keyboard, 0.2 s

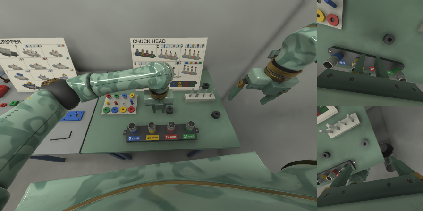R 341 327 245, 1 100 0, 99 -1 -16, 110. L 0 427 254, 0 100 1, 100 0 7, 29. Base. Camera 543, 0 84 55, 100 0 0

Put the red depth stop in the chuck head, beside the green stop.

L> a43 f5 w17
